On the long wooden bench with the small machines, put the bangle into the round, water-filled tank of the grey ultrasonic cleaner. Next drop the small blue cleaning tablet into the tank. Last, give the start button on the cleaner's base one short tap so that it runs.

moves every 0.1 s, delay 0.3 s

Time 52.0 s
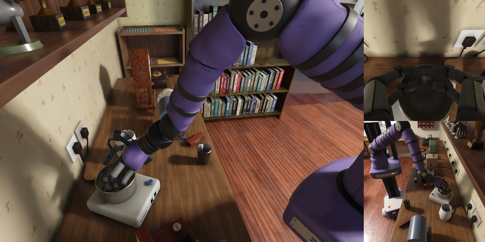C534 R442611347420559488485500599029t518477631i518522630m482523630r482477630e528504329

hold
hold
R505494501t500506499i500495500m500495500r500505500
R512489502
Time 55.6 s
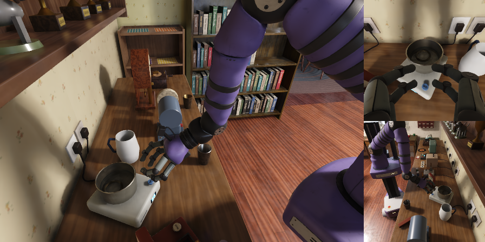C534 R472611352419557485482500598039t518472637i518527638m482529638r482472638e534498336

R529474505
R522481504i500499500
R514488503r500501500
R506494502
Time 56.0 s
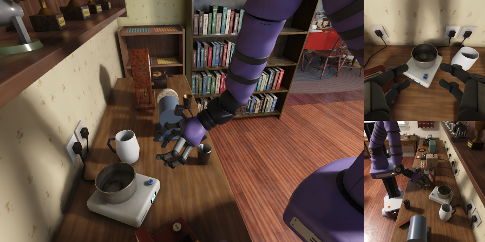C534 R484596355419557485482500598060t518462638i518538639m482538639r482461638e546484336

hold
hold
R500500500
hold
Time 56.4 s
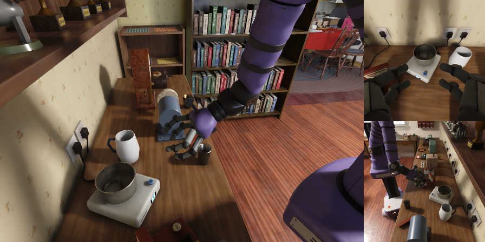C534 R490591356419557485481500598060t518462638i518538639m482538639r482462639e553479336

hold
hold
hold
hold
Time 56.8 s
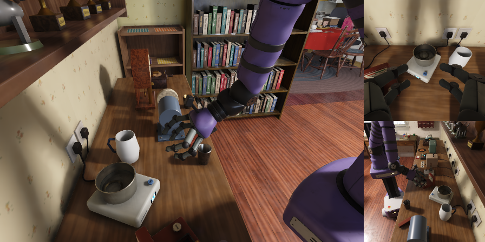C534 R490591356419557485481500598060t518462638i518538639m482538639r482462639e553479336

hold
hold
hold
hold
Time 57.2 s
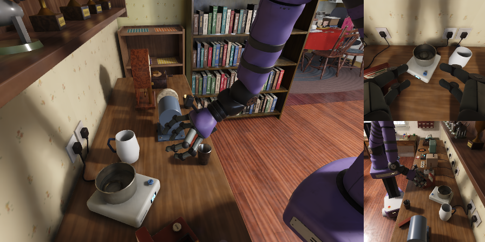C534 R490591356419557485481500598060t518462638i518538639m482538639r482462639e553479336

hold
hold
hold
hold
